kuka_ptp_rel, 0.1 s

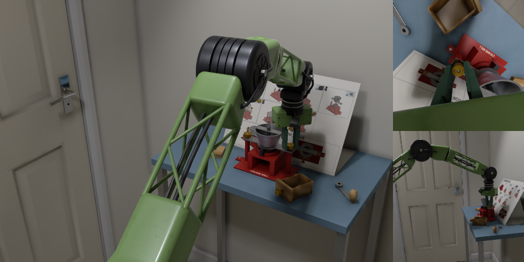R joints 5 51 65 0 64 -38, 1054 -86 94, -1 0 -100, -54 84 0, 23. Torso joints 580. Base. Camera -266 -352 832, 82 36 -45, 39 -92 -3

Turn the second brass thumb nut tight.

PTP_REL {A1 -0.02, A2 0.04, A3 -0.08, A4 -0.04, A5 0.14, A6 8.55}
GRIP(15.4)
